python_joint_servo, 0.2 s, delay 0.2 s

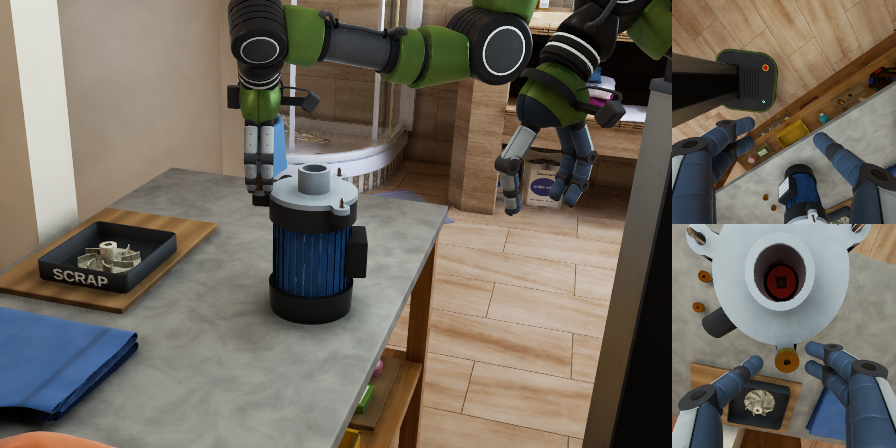R joints 10 8 93 -40 -111 -84, 476 -359 213, 0 1 -100, 48 88 0, 45, tips 0 -32 146, 12 31 147, -12 30 147. L joints -52 -18 132 -31 -87 -133, 305 26 284, 0 0 -100, 100 2 0, 63, tips 0 41 145, 12 -39 146, -12 -40 146. Torso joints 830. Base. Camera 951 617 588, -49 -78 -38, -86 52 4
right.servo_j([0.179, 0.146, 1.624, -0.705, -1.929, -1.457])
right.gripper.move(0.045)
right.move_thumb(0.000, -0.032, 0.146)
right.move_index(0.012, 0.031, 0.147)
right.move_middle(-0.012, 0.030, 0.147)
left.servo_j([-0.910, -0.316, 2.301, -0.543, -1.524, -2.321])
left.gripper.move(0.063)
left.move_thumb(0.000, 0.041, 0.145)
left.move_index(0.012, -0.039, 0.146)
left.move_middle(-0.012, -0.040, 0.146)
torso.move(0.830)
base.move(0.000, 0.000, 0.000)

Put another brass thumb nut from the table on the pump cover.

right.servo_j([0.288, 0.129, 1.777, -0.716, -1.801, -1.826])
right.move_thumb(0.000, -0.032, 0.145)
left.servo_j([-0.911, -0.315, 2.300, -0.543, -1.525, -2.321])
left.gripper.move(0.064)
left.move_index(0.012, -0.040, 0.146)
